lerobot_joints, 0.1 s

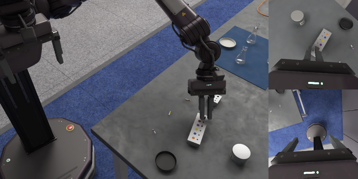R joints 148 3 -102 89 -84 58 173, 372 51 294, 0 0 -100, 0 -100 0, 110. L joints -45 120 14 79 -19 33 90, 605 467 37, 48 -31 -82, -54 -84 0, 14. Torso joints 639. Camera 896 -31 715, -56 40 -72, 58 81 0
{"right_j1.pos": 148.1, "right_j2.pos": 2.7, "right_j3.pos": -102.3, "right_j4.pos": 88.8, "right_j5.pos": -83.9, "right_j6.pos": 58.0, "right_j7.pos": 172.7, "right_grip.pos": 100, "left_j1.pos": -44.7, "left_j2.pos": 120.0, "left_j3.pos": 13.6, "left_j4.pos": 79.3, "left_j5.pos": -18.7, "left_j6.pos": 32.8, "left_j7.pos": 89.8, "left_grip.pos": 12, "t1.pos": 639.3}

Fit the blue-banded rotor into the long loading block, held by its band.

{"right_j1.pos": 148.0, "right_j2.pos": 2.7, "right_j3.pos": -102.3, "right_j4.pos": 88.8, "right_j5.pos": -83.9, "right_j6.pos": 58.0, "right_j7.pos": 172.7, "right_grip.pos": 100, "left_j1.pos": -44.8, "left_j2.pos": 120.1, "left_j3.pos": 13.7, "left_j4.pos": 79.0, "left_j5.pos": -18.7, "left_j6.pos": 33.0, "left_j7.pos": 89.9, "left_grip.pos": 0, "t1.pos": 639.3}
